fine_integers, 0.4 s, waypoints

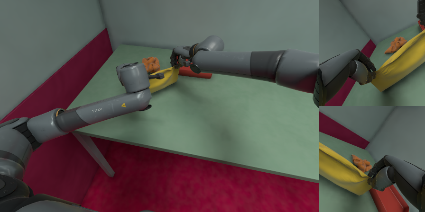R 748 76 126, 22 23 -95, 67 67 32, 0, tips 18 41 122, 24 57 124, 6 57 124, -13 52 121. L 578 245 126, 26 19 -95, -74 -59 -32, 0, tips 17 -41 122, 24 -57 124, 6 -56 124, -13 -52 121. Base. Head 13 49. Camera 127 18 534, 64 14 -75, 22 -98 0
74803,7618,12622,11339,27613,4568,0,1754,4066,12152,2440,5704,12436,560,5706,12372,-1302,5206,12078,57849,24468,12597,-25546,12418,-2157,0,1705,-4071,12165,2438,-5678,12413,560,-5623,12372,-1305,-5250,12129,0,0,0,2212,8490

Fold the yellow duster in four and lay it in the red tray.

73909,6696,11998,11326,27569,4746,0,1886,5217,11743,2341,4803,12105,560,5390,12270,-1315,5245,12080,56947,23631,12102,-25495,12385,-2245,54,1889,-5335,11675,2338,-4861,12069,560,-5267,12227,-1313,-5242,12130,-3,0,3,2217,8489
